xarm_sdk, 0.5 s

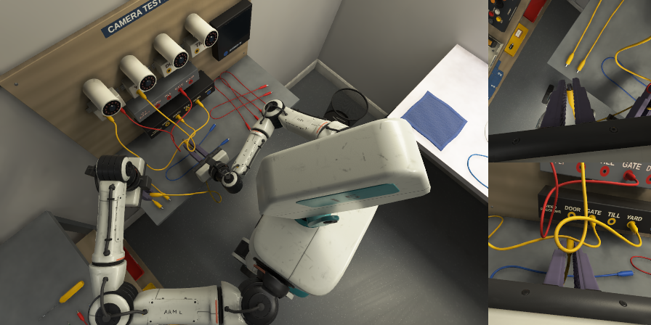R 529 -44 83, 92 -17 -34, -19 -98 0, 13. L 482 193 197, 0 0 -100, 56 -83 0, 12. Base. Camera 149 198 1038, 16 -30 -94, -82 -57 4
right.set_servo_cartesian([529.4, -43.6, 82.7, -179.4, -69.9, -11.2])
right.set_gripper_position(84)
left.set_servo_cartesian([481.8, 193.4, 196.8, 179.9, -0.2, 34.2])
left.set_gripper_position(81)
base.move(0.0, 0.0, 0.0)

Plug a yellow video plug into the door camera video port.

right.set_servo_cartesian([477.0, -33.4, 82.9, -179.8, -69.9, -11.1])
right.set_gripper_position(0)
left.set_servo_cartesian([481.9, 193.6, 196.8, 179.9, -0.1, 34.2])
left.set_gripper_position(0)
base.move(0.1, 0.0, 0.0)
